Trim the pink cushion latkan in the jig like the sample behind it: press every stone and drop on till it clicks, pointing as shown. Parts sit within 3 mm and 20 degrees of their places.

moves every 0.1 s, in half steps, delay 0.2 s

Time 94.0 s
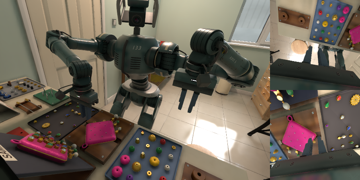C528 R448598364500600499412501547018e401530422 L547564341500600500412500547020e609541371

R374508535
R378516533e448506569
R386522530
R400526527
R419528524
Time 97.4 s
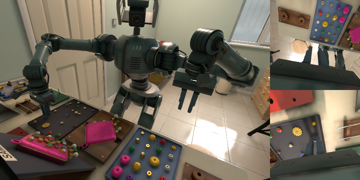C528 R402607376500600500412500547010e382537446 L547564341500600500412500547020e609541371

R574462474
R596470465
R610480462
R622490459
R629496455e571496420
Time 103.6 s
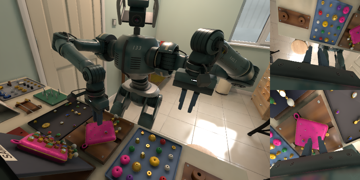C528 R463599362501600499442501581020e411529415 L547564341499600500412500547020e609541371

R393516584502592500500
R404524577502584500500e427490582
R416528565502572500500e444494573
R441526547500552500500
R462524530500534500500
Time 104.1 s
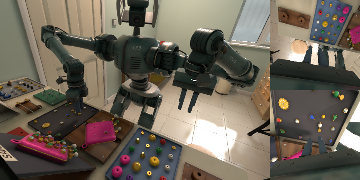C528 R437604382500600500515500599020e390526437 L546564341499600500412500547020e609541371

R483518513502516500500
R494512504
hold
hold
hold
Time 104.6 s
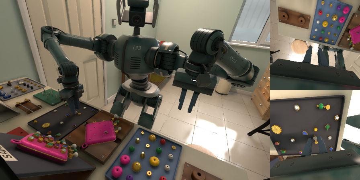C528 R431608386501600500531499595020e386528441 L547564341500600500412500547020e609541371

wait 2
R500504500500502502500
R500510500
R500516500
R500516500498500500500
R500516500
R500512500
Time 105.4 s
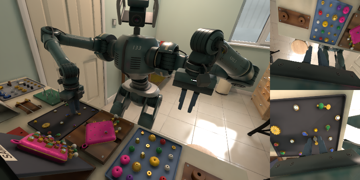C528 R431610386500600500532500595020e387529440 L547564341500600500412500547020e609541371

R500508500
R500504500
hold
hold
R500500500500500500479
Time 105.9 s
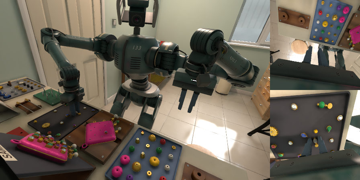C528 R431612386500600500532501595020e387530440 L547564341500600500412500547020e609541371

hold
hold
hold
hold
hold
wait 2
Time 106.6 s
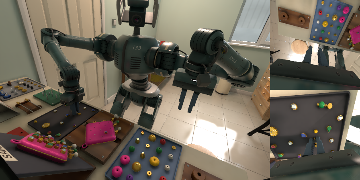C528 R431612386500600500532501595011e387530440 L547564341500600500412500547020e609541371

R500488500
R502474498500502500500
R506462496500510500500
R514460495500522500500
R527462489500540500500
R537466484500558500500e525472475
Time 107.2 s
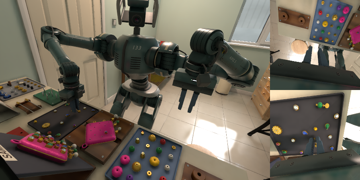C528 R433605386500600499539501592011e387526440 L547564341500600500412500547020e609541371

R547472479500576498500e534472466
R557482477500588498500e538476460
R564492473500598498500e547480453
R566500472500602500500
R564506473500602500500
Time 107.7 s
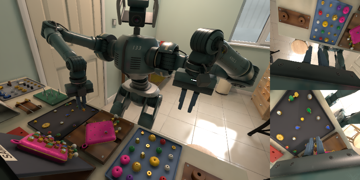C528 R446599380500600500590500545011e396520431 L546564341500600500412500547020e609541371

R559510475498596500500
R551514479498584500500
R543516482498570500500
R531516488500550498500
R518514493500532498500
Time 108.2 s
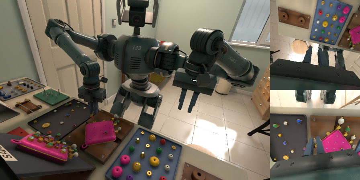C528 R461602374499600500594501465011e409518420 L547564341500600500412500547020e609541371

R508510496500516500500
hold
R500502500
hold
hold
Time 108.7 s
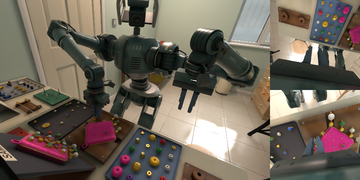C528 R463604373500600500588500452011e412519418 L547564341500600500412500547020e609541371

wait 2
R500504502500498500500
R500508502500496500500
R500512502
R500512500
R500512500
R500510500
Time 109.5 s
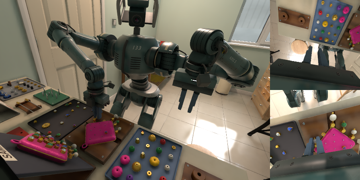C528 R463607374500600500588500453011e412520418 L547564341500600500412500547020e609541371

R500506500
R500504500
hold
R500504502500500498510
R500504502500500498509
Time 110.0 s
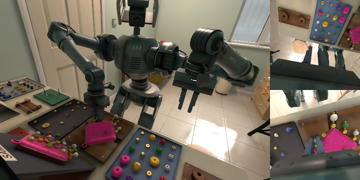C528 R463608373500600500588500453011e412521417 L547564341500600500412500547020e609541371

R498502500
hold
hold
hold
R500486500
R500474500502500502500
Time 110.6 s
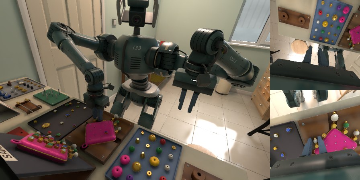C528 R463608374500600500588499453020e411521418 L547564341500600500412500547020e609541371

R498476498
R498488492500500500480
R493496484
R487500477
R489506477
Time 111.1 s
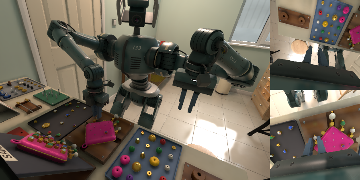C528 R462604372500600500588500453006e411520418 L547564341500600500412500547020e609541371

R493508484
R494510492
R498510496
R500508500
R500506500
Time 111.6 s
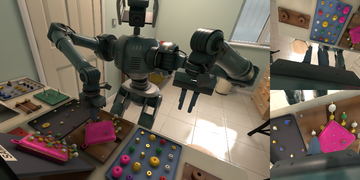C528 R461606368500600500588500453000e412522417 L547564341500600500412500547020e609541371

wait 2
R500510500
R500518500e506500496
R500524500e506504494
R500528500
R500530500
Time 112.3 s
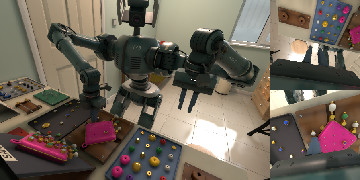C528 R461607368500600500588500453000e412521417 L547564341500600500412500547020e609541371

R500534500
hold
R500532500
R500526500
R500518500
R500512500
R500506500
